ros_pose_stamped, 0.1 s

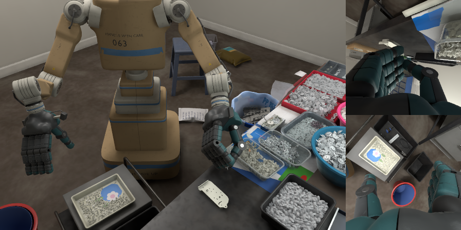R 647 -251 690, 34 22 -91, 92 -25 29, 156, tips 0 -96 181, 43 93 184, 14 93 184, -14 93 184, -43 93 184. L 780 368 800, 85 4 -53, -16 97 -18, 0, tips 0 9 178, 43 -9 182, 14 -9 182, -14 -9 182, -43 -9 182. Camera 1357 188 1457, -78 1 -63, 1 100 0
right_pose: {position: {x: 0.6471, y: -0.2506, z: 0.6902}, orientation: {x: 0.763, y: 0.612, z: 0.209, w: 0.021}}
right_gripper: {position: 0.1564}
right_thumb: {thumb_x: 0.0000, thumb_y: -0.0959, thumb_z: 0.1806}
right_index: {index_x: 0.0427, index_y: 0.0930, index_z: 0.1836}
right_middle: {middle_x: 0.0142, middle_y: 0.0930, middle_z: 0.1836}
right_ring: {ring_x: -0.0142, ring_y: 0.0930, ring_z: 0.1836}
right_little: {little_x: -0.0427, little_y: 0.0930, little_z: 0.1836}
left_pose: {position: {x: 0.7801, y: 0.3677, z: 0.8003}, orientation: {x: -0.113, y: 0.867, z: -0.039, w: 0.484}}
left_gripper: {position: 0.0000}
left_thumb: {thumb_x: 0.0000, thumb_y: 0.0091, thumb_z: 0.1777}
left_index: {index_x: 0.0427, index_y: -0.0089, index_z: 0.1818}
left_middle: {middle_x: 0.0142, middle_y: -0.0089, middle_z: 0.1818}
left_ring: {ring_x: -0.0142, ring_y: -0.0089, ring_z: 0.1818}
left_little: {little_x: -0.0427, little_y: -0.0089, little_z: 0.1818}

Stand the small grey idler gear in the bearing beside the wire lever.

right_pose: {position: {x: 0.6471, y: -0.2507, z: 0.6901}, orientation: {x: 0.763, y: 0.612, z: 0.209, w: 0.021}}
right_thumb: {thumb_x: 0.0000, thumb_y: -0.0958, thumb_z: 0.1806}
right_index: {index_x: 0.0427, index_y: 0.0928, index_z: 0.1837}
right_middle: {middle_x: 0.0142, middle_y: 0.0928, middle_z: 0.1837}
right_ring: {ring_x: -0.0142, ring_y: 0.0928, ring_z: 0.1837}
right_little: {little_x: -0.0427, little_y: 0.0928, little_z: 0.1837}
left_pose: {position: {x: 0.7872, y: 0.3651, z: 0.7985}, orientation: {x: -0.113, y: 0.867, z: -0.038, w: 0.484}}
left_gripper: {position: 0.0002}
left_thumb: {thumb_x: 0.0000, thumb_y: 0.0070, thumb_z: 0.1762}
left_index: {index_x: 0.0427, index_y: -0.0084, index_z: 0.1817}
left_middle: {middle_x: 0.0142, middle_y: -0.0084, middle_z: 0.1817}
left_ring: {ring_x: -0.0142, ring_y: -0.0084, ring_z: 0.1817}
left_little: {little_x: -0.0427, little_y: -0.0084, little_z: 0.1817}
